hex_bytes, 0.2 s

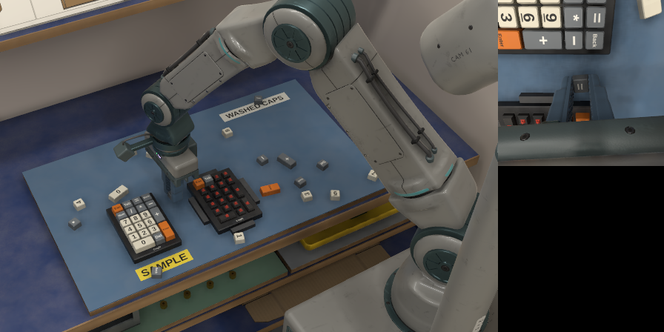R -110 1058 961, 0 100 0, -57 -1 82, 16. Camera 1104, 2 72 70, 100 -3 0

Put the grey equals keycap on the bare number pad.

7CB7F772D7FB804661FFF
